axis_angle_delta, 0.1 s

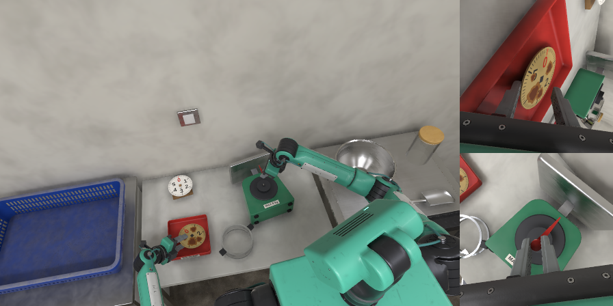R 646 17 192, 23 34 -91, 83 -56 0, 15. L 523 420 10, 46 -65 -61, 36 -49 79, 46. Base. Camera -67 244 1318, 60 -8 -79, -23 -97 -8

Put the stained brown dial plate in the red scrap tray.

right position: 0.0 0.0 0.0; gripper: 0.0
left position: -1.0 1.5 1.9; rotation: -0.11 0.13 0.99 0.5
base: 0.0 0.0 0.0
